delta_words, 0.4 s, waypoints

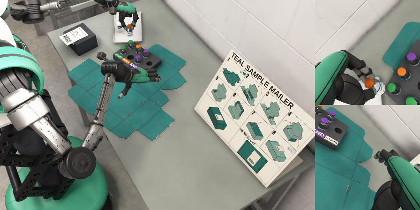R -87 1009 860, 0 100 0, 76 0 65, 96, tips 15 -36 106, 21 130 107, 4 130 108, -12 131 104, -30 123 86. L -136 989 1214, 0 100 1, -92 1 -39, 13, tips 14 -31 124, 24 -59 127, 6 -60 125, -10 -42 56, -22 -42 51. Base. Camera 1947, -1 79 61, 100 1 0

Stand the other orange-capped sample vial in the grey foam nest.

R right 0t500500500i500500500m500500500r500499500l499502498 L right 4 down 11 near 86 cw 4 close 13t502488497i498509497m500503499r500500500l501501501 B500500500
